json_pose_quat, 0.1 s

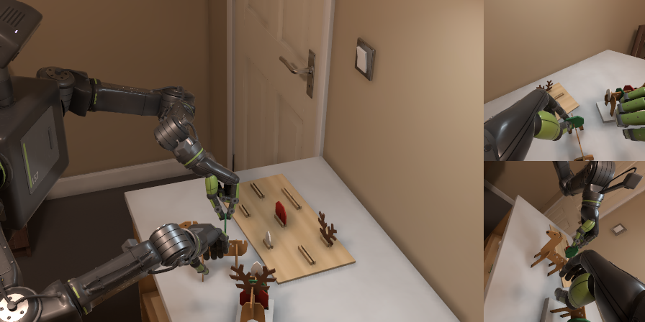R 505 -112 936, 24 24 -94, 0 97 25, 22, tips 15 28 124, 21 65 125, 4 65 125, -12 66 122, -28 68 109. L 516 28 964, 15 -39 -91, -94 -34 -1, 0, tips 15 -41 124, 16 -54 126, 7 -44 67, -10 -41 59, -21 -40 54. Base. Camera 793 -1266 1947, -15 83 -53, 98 19 1
{"right": {"position": [0.505, -0.112, 0.936], "rotation": [0.122, 0.014, 0.985, 0.124], "gripper": 0.022, "thumb": [0.015, 0.028, 0.124], "index": [0.021, 0.065, 0.125], "middle": [0.004, 0.065, 0.125], "ring": [-0.012, 0.066, 0.122], "little": [-0.028, 0.068, 0.109]}, "left": {"position": [0.516, 0.028, 0.964], "rotation": [0.120, 0.799, -0.561, 0.180], "gripper": 0.000, "thumb": [0.015, -0.041, 0.124], "index": [0.016, -0.054, 0.126], "middle": [0.007, -0.044, 0.067], "ring": [-0.010, -0.041, 0.059], "little": [-0.021, -0.040, 0.054]}, "base": [0.000, 0.000, 0.000]}

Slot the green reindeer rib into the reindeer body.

{"right": {"rotation": [0.122, 0.013, 0.985, 0.123], "thumb": [0.016, 0.029, 0.124]}, "left": {"position": [0.515, 0.025, 0.956], "rotation": [0.119, 0.797, -0.564, 0.181], "thumb": [0.016, -0.046, 0.123], "index": [0.017, -0.048, 0.124], "ring": [-0.010, -0.041, 0.060]}}
